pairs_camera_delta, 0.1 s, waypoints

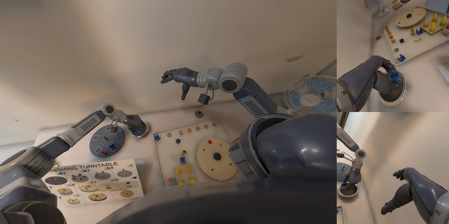R 22 -100 499, -35 30 89, -76 -64 -9, 96, tips 15 -12 123, 21 106 124, 4 106 125, -13 107 122, -28 104 102. L -197 120 723, 0 68 73, -95 22 -20, 27, tips 15 -25 124, 23 -67 126, 6 -67 125, -10 -42 56, -22 -42 51. Base. Head -17 57. Camera 786, 0 -54 -84

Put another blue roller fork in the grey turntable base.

R: position x=+0 y=+0 z=+0 rotation rx=+0.2 ry=+0.5 rz=+0.0 thumb thumb_x=+0 thumb_y=+0 thumb_z=+0 ring ring_x=+0 ring_y=+0 ring_z=+0 | L: position x=-36 y=-5 z=+4 rotation rx=-0.2 ry=+1.0 rz=+1.4 grip=-14 thumb thumb_x=+1 thumb_y=-15 thumb_z=-4 index index_x=-1 index_y=+7 index_z=-2 middle middle_x=+0 middle_y=+7 middle_z=-2 ring ring_x=-1 ring_y=+0 ring_z=+0 little little_x=+0 little_y=+0 little_z=+0 | base forward=+0 left=+0 turn_left=+0.0 | head pan=+0.6 tilt=-0.3
